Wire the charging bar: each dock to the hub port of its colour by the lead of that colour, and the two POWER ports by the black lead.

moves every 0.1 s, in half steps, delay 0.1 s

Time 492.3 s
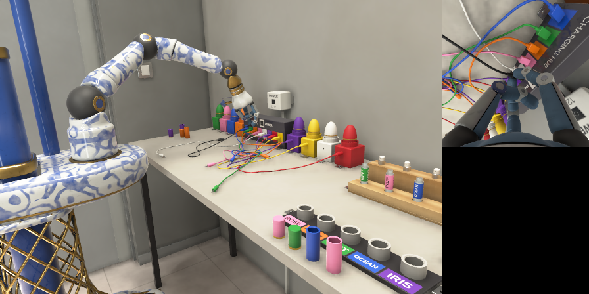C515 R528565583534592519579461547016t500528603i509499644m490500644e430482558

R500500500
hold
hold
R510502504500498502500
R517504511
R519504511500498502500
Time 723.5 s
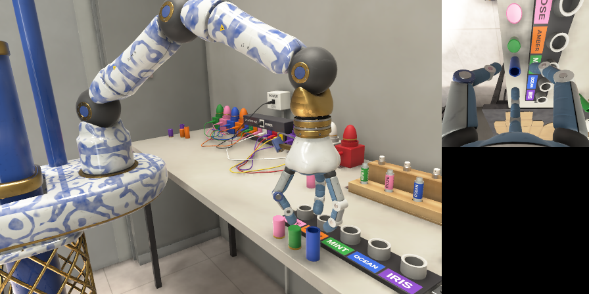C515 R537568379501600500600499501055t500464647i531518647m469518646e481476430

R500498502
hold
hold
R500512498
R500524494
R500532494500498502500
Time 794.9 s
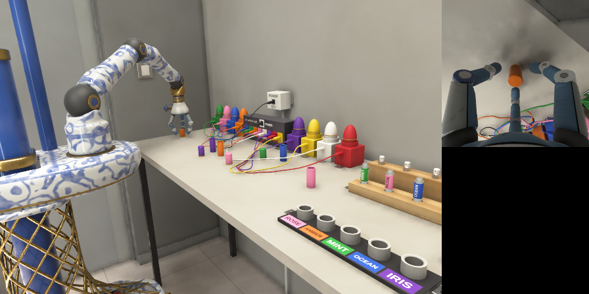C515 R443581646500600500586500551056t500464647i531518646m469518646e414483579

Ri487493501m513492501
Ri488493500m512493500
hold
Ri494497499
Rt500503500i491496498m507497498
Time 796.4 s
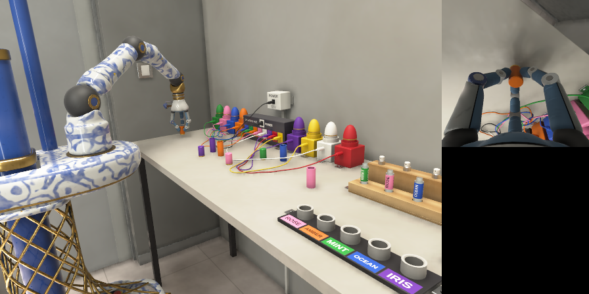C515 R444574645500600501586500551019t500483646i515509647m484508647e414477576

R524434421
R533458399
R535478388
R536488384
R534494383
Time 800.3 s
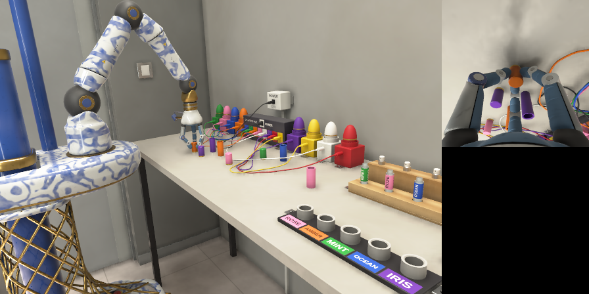C515 R465582571500600500586500551018t500483646i515509647m484508647e424456542

Rt500502501i498499499m503500500
Rt500504501i496498499m505499500
Rt500505501i494498498m507499499
Rt500494500i507504499m495505500
Rt500483497i511507498m488508499
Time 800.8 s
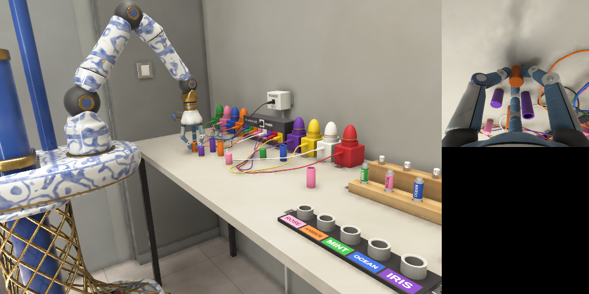C515 R465581571500600500586500551020t500483648i517510648m484509648e424456542

Rt500487494i511506497m489506497
Rt500484497i511506499m488505498
Rt500494501i505503501m495502500
Rt500499503i501501502m499501501
hold
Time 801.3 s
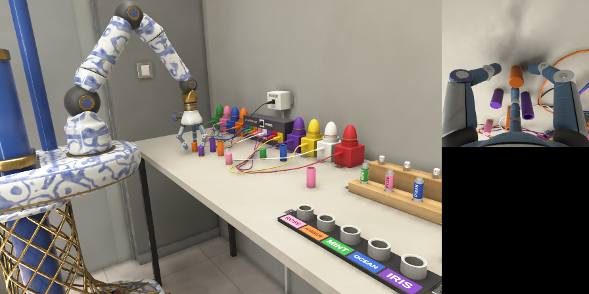C515 R465582571500600500586500551053t500465646i530517647m471517647e424456542

Rt500503501i498499500m502499500
hold
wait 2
R500474500
R500446500
R500414500
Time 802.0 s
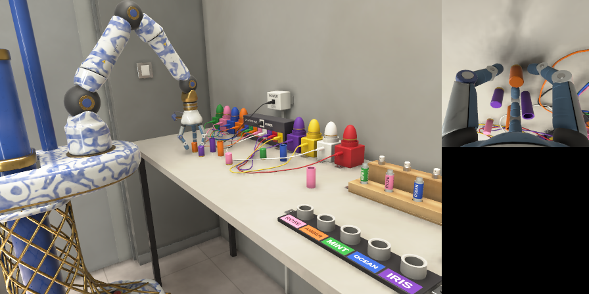C515 R465580571500600500586500551048t500468647i528516647m472516647e423455541

R500392502502500498500
R502380504504500492500
R504380504507500488500
R508382504509500486500
R510390506509500488500
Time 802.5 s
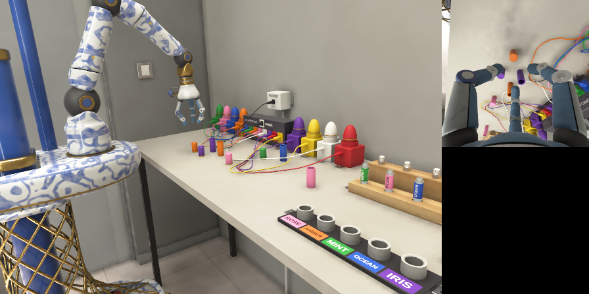C515 R466549572507600503586492551048t500468647i528516647m472516647e405443528

R508416506504500492500
R506446504502500494500
R504472502
hold
hold
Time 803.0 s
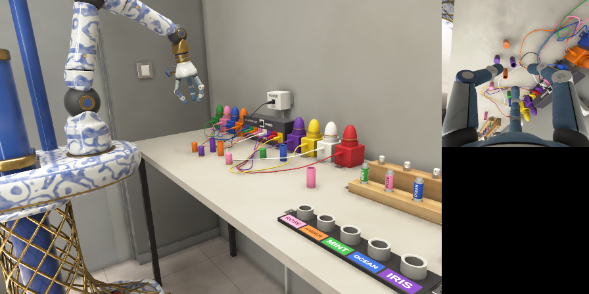C515 R468533573513599507585485550048t500468647i528516647m472516647e399442523

hold
hold
Rt500498500i502501500m498501500
Rt500492500i507504500m493504500
Rt500487500i512507500m488507500
Rt500483500i515508500m485509500
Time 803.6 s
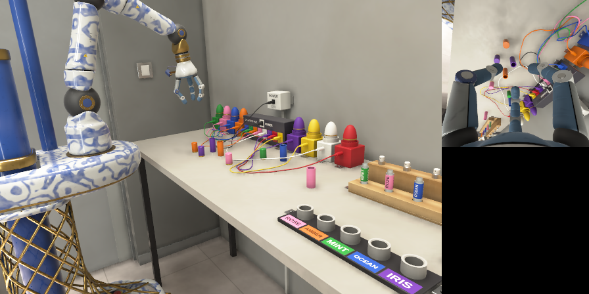C515 R468533573513599507585485550057t500463647i532518647m469518647e399442524

Rt500482500i516509500m484509500
Rt500482500i516509500m484509500
Rt500482500i516510500m484509500
Rt500483500i516510500m484510500
Rt500482499i516509499m484510499
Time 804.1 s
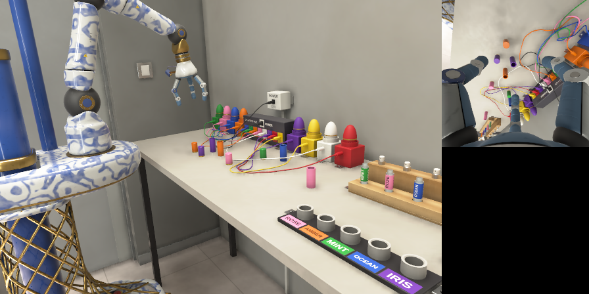C515 R468533573513599507585485550112t500435647i555532647m445532647e399442524

Rt500486499i513507499m487508499
hold
Rm496502500
hold
hold
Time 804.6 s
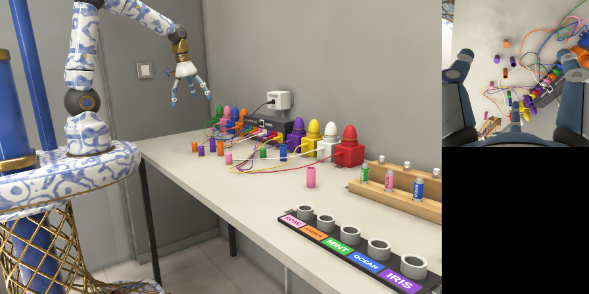C515 R468533573513599507585485550142t500418646i571541646m429541646e399442524

hold
hold
hold
hold
hold
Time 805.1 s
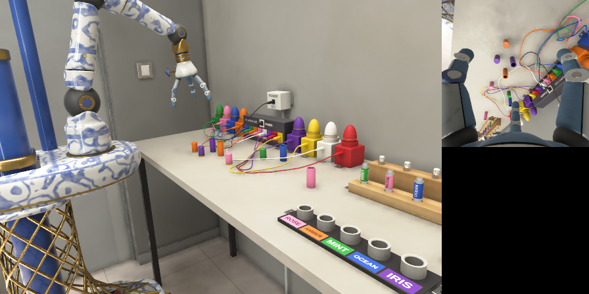C515 R468533573513599507585485550142t500418646i571541646m429541647e399442524

hold
hold
hold
hold
hold
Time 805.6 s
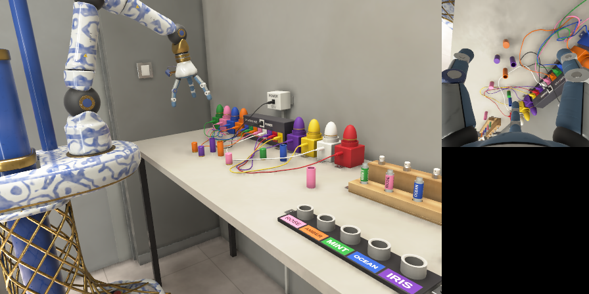C515 R468533573513599507585485550142t500418646i571541646m429541647e399442524

done
